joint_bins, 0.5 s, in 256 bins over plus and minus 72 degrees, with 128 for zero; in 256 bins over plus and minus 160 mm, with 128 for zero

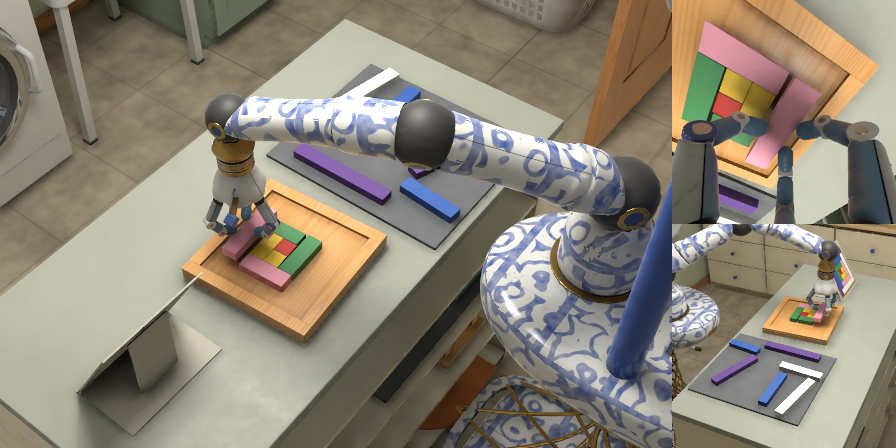R joints -47 60 -40 62 37 71 4, 584 278 58, -3 0 -100, 100 8 -3, 32, tips 0 -28 134, 19 12 133, -18 12 133. Torso joints 532. Base. Camera -224 1037 1315, 41 -51 -75, -79 -62 -1

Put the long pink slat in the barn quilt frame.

127 129 129 132 129 124 127 31 128 128 128 128 128 128 128 128 128 128 128 128 128
